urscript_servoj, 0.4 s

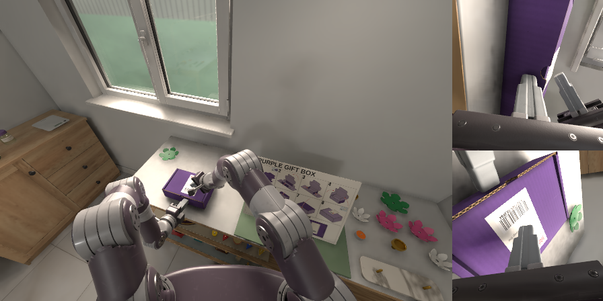R joints -30 59 10 83 -54 -23 122, 540 170 93, 39 59 -71, 40 59 70, 0. L joints 23 45 65 83 -41 -80 -99, 465 208 49, 89 -31 -33, 31 -12 94, 0. Torso joints 748. Base. Camera 25 2 829, 72 0 -69, 1 -100 0
servoj([-0.5253, 1.0343, 0.1704, 1.4568, -0.9339, -0.4014, 2.1335]) # right
rq_move(255) # right
servoj([0.4069, 0.7916, 1.1304, 1.4466, -0.7077, -1.4016, -1.7345]) # left
rq_move(255) # left
set_torso([0.748])
set_base([0.000, 0.000, 0.0000])

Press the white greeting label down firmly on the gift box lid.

servoj([-0.4182, 1.0974, 0.1106, 1.4270, -1.1384, -0.4304, 2.2539]) # right
servoj([0.4097, 0.7925, 1.1301, 1.4460, -0.7107, -1.4013, -1.7342]) # left
set_base([0.000, 0.000, 0.0003])
